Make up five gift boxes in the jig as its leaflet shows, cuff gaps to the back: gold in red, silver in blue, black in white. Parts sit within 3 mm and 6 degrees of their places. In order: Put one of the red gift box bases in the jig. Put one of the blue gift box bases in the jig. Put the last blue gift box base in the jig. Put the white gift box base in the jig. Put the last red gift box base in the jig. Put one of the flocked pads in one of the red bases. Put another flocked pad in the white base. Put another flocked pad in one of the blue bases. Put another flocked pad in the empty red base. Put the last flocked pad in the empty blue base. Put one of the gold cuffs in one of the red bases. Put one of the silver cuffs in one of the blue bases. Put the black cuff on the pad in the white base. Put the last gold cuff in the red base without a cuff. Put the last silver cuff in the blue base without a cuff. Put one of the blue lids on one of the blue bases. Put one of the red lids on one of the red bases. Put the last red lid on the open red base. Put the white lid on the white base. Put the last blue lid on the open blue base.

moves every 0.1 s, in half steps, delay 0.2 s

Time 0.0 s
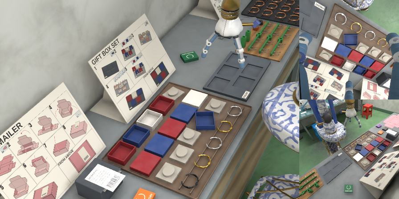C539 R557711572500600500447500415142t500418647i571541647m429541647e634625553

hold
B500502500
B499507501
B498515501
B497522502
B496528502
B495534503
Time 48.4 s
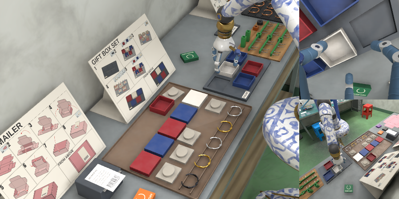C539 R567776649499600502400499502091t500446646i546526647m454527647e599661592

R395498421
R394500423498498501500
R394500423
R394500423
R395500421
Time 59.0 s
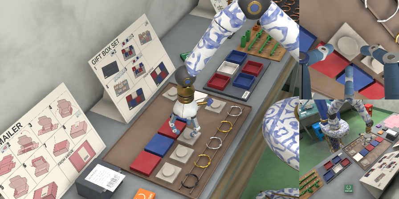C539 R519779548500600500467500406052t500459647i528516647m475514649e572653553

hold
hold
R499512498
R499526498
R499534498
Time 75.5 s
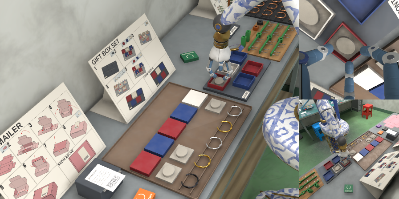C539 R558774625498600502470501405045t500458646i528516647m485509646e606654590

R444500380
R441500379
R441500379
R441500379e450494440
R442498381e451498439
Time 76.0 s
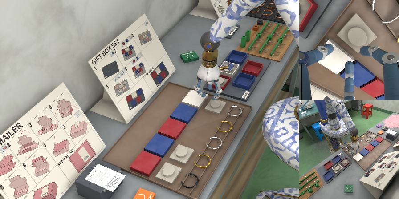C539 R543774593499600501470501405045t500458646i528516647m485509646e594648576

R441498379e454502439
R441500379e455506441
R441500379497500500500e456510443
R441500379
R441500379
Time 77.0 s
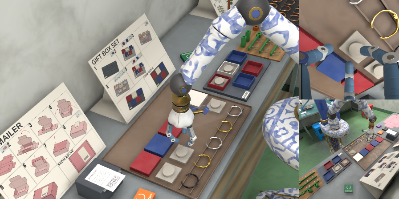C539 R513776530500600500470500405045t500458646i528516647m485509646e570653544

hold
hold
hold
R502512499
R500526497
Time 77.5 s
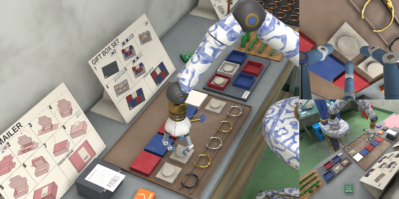C539 R511778526500600500470500405045t500458646i528516647m485509646e566657540

R502534499
R500530500
R500520500
hold
hold
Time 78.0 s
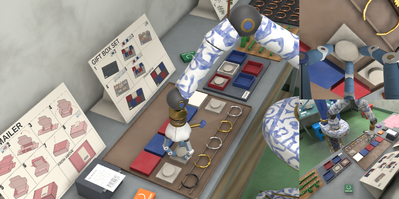C539 R511785525500600500470500405045t500458646i528516647m485509646e564660540

hold
Rt500504500i496498500m504498500
hold
Rt500504500m504498500
Rt500499500i496498500m499500500
Rt500502500i498499500m503498499
Rt500506499i494496498m507495496
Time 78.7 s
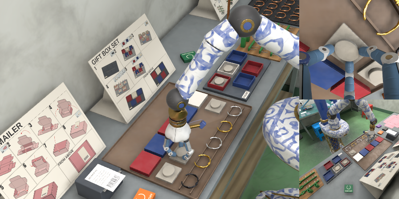C539 R511785525500600500470499405040t500460647i525514646m487508647e563661540

Rt500509498i491495496m510494494
R501498502m510494495
R501476502i492495497
R504454505
R519440525
R539442551
R559460581
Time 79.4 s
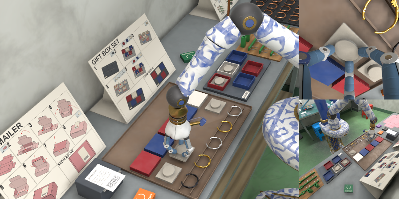C539 R511782525500600500470500405037t500461646i524514646m488507646e566658540

R573482600500500500500
R579496608
R581498610498502501500
R581500610500502503500
R581500610
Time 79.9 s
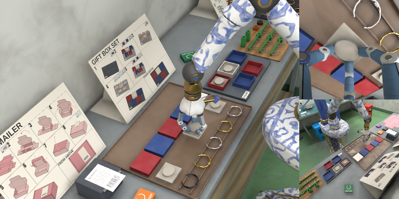C539 R524772544498600500470499405037t500461646i524514646m488507646e579646551

R581500610500500500500
R579500608498500501500
R581500610500500503500
R579500608
R579500608501500502500
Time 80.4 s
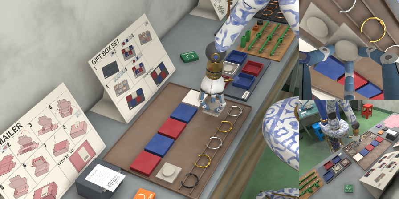C539 R547772576495600499470497405037t500461646i524514646m488507646e595642566

R581500610500500503500
R581500610
R579500608
R577502605500500500500
R573504600
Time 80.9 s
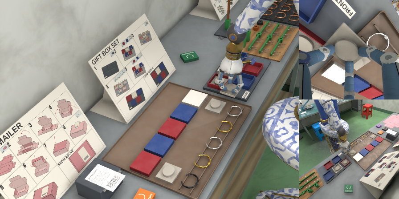C539 R568772605492600498470496405037t500461646i524514646m488507646e612643580

R556510578
R536516551i492495497m508496495
R517512525
hold
hold
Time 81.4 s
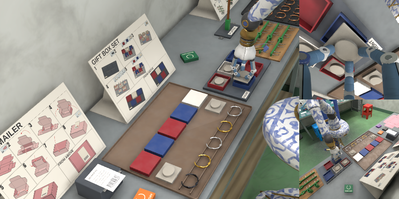C539 R584774628492600498470496405037t500461646i524514646m489507646e625649590

hold
hold
hold
R499504498
R497508500
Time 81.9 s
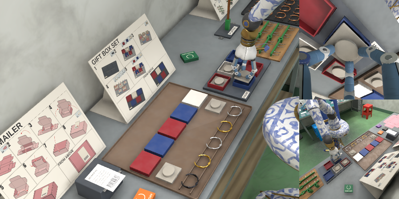C539 R585775629492600498470496405037t500461646i524513646m489507645e625649591

R497510500502498499500m507496497
R498508501
R501508502
R506504501
R506504501
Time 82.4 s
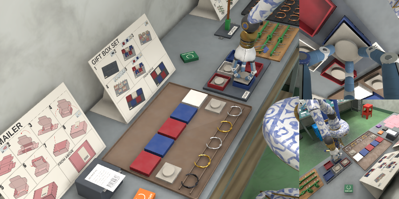C539 R584777629493600499471497404037t500462646i524514646m488507646e624650591

R503506500502500496500
R498510501503500490500
R494510499503500490500
R496510498501500492500
R497510500502500493500
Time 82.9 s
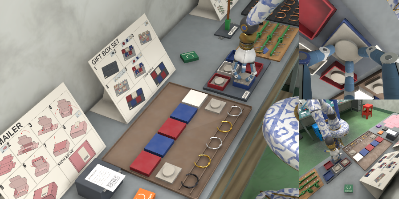C539 R585779629497600500471499404037t500462646i524514646m488507646e621651592

R497510500502500493500
R497512500
R499512498
R499512498
R499508498
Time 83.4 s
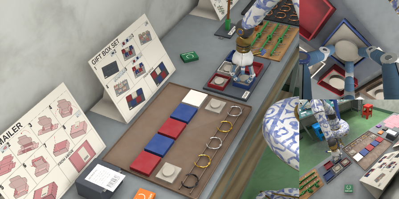C539 R584782629502600501471502404037t500462646i524514646m488507646e616653592

R498504501
hold
hold
Rt500497500i503502500m498501500
Rt500496500
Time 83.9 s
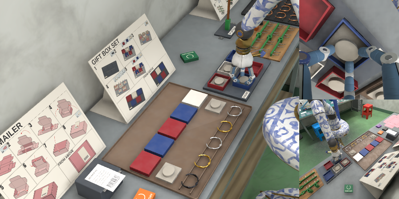C539 R584784628502600501471502404037t500462646i524514646m488507646e615654593

Rt500495500i502501499m498501500
Rt500498500i502501500m498501500
Rt500501500m498501500
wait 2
Ri500500501m500499501
hold
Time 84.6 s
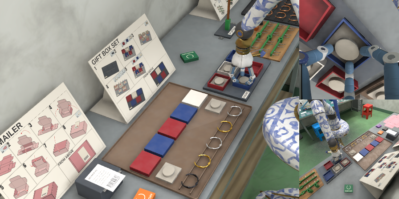C539 R584784629502600501471502404045t500458646i527516646m485509646e615654593

hold
Rm500499500
hold
R500496500
R500484500
R498468494
R483462475m500501500
R465464451
R445476421
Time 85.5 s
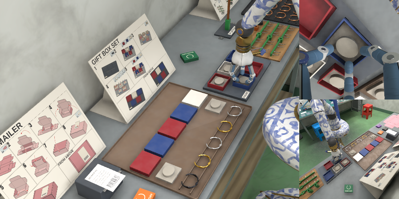C539 R584780628501600502471502404044t500459646i527516647m485508647e616652591

R432488401498500501500
R425496391
R423498392
R423500392
R425500391
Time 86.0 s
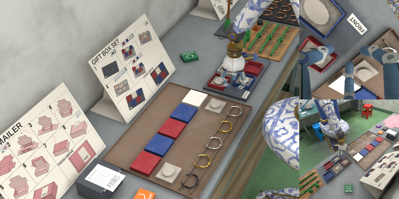C539 R571775610501600502471502404044t500459646i527516647m485509647e607644580

R425500391498500501500e443498445
R423500392
R423500392
R423500392500500503500
R425500391
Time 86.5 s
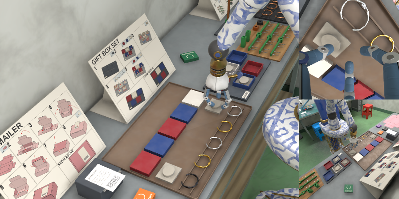C539 R550775578501600501470502404044t500459646i527516647m485509647e592643566

R425500391498500501500
R422498391
R422500391
R424500390
R423500392500500503500
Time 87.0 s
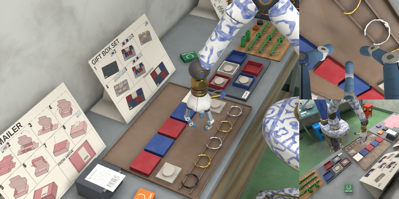C539 R530775550501600501470501405044t500459646i527516647m485509647e579647552

R423498392
R425500391
R426504393
R431508402
R446514426498500504500
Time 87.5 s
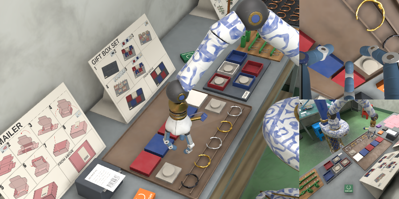C539 R510775520501600501470501405044t500459646i527516647m485509647e567656537

R467520453
R486514478
hold
hold
hold
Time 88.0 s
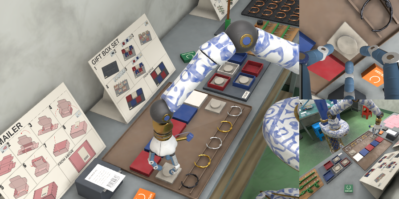C539 R498778503500600500470500405044t500459646i528516647m485509647e559667528

hold
hold
R500514503
R500528503
R500534500
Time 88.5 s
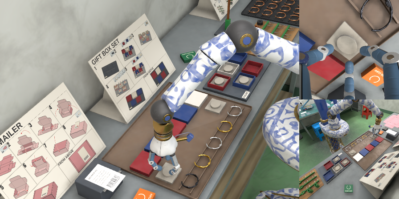C539 R498778503499600500470500405044t500459646i527516647m485509647e559666528

R502532499
R500520500500500500500
hold
hold
Rt500502500i498499500m503498500
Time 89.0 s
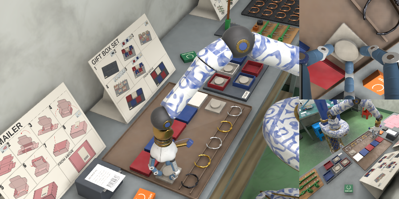C539 R498785503500600500470500405044t500459646i527516646m485509647e557671527

Rt500504500i496498500m504497500
Rm504497500
Rt500499500i496498500m501499499
Rt500501500i499499500m502498499
Rt500505499i495497498m506496496
Rt500509498i491495496m511494494
R503498500
R503480500i492495497
R502458503m509495496
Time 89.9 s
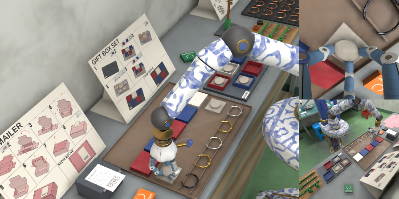C539 R498785503500600500470500405037t500461646i524514646m488507646e557671527

R514444522
R532442546
R552458576
R567478598
R575492609
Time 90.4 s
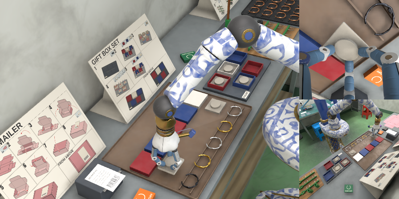C539 R500777506499600500470500405036t500462646i524514646m489507646e562662531

R576498610500500500500
R576500610
R576500610500500500500
R576500610
R575500609500500500500
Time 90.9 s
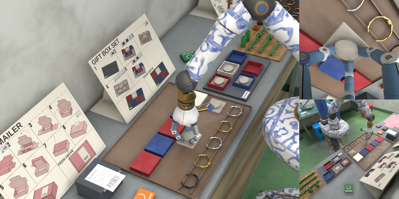C539 R519772535498600500470499405036t500462646i524514646m489506646e575649546

R575500609
R577500608500500500500
R577500608
R575498609500500503500
R575500609
